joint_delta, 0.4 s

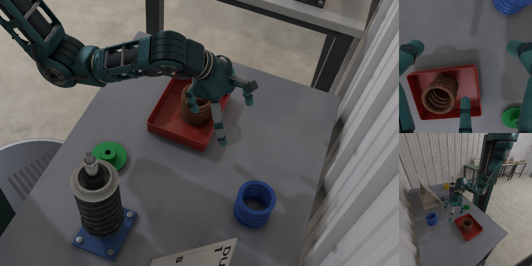R joints 61 24 101 29 -80 134, 377 -431 146, 14 -27 -95, -96 19 -19, 127, tips 0 -72 153, 62 36 152, -63 36 153. Torso joints 612. Base. Camera -132 -818 986, 43 38 -82, 73 -67 7

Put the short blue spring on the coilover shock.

R556580332464627498501t500500500i500500500m500500499 B500500500
